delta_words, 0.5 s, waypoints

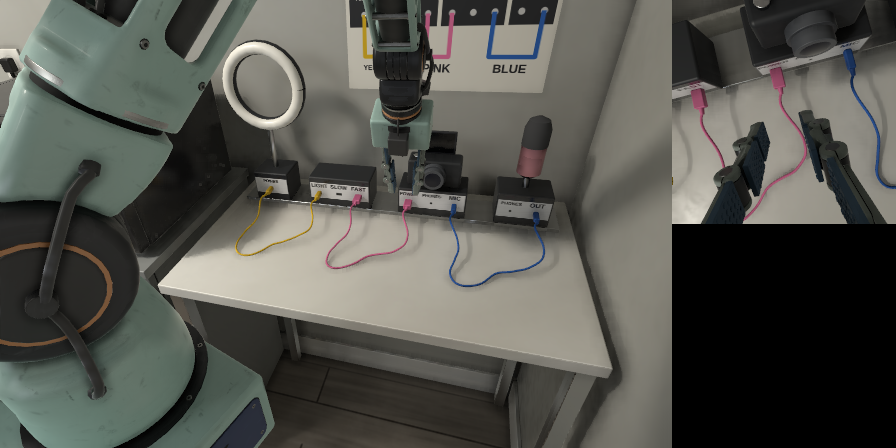R 109 398 702, 10 93 35, 96 0 -28, 34. Camera 539, -4 57 82, 100 6 0

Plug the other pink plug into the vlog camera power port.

R left 13 up 42 near 44 tipaway 0
